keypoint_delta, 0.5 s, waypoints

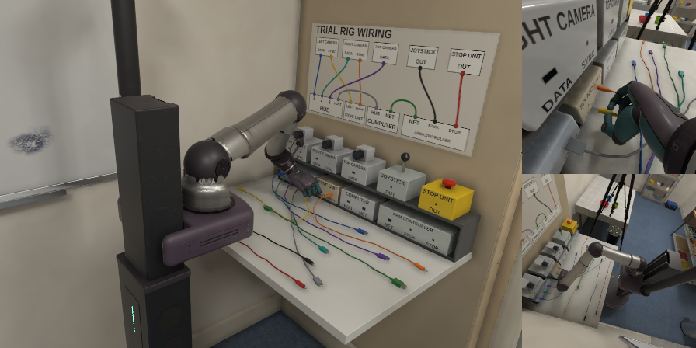R 231 646 1458, 40 86 32, 62 0 -78, 0, tips 18 35 107, 18 55 109, 6 46 61, -10 44 55, -22 43 50. Base. Camera 683, 1 36 93, 100 -4 0

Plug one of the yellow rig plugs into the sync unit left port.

R500500500503500496497500503t501512493i503487492m500500501r500500500l500499501
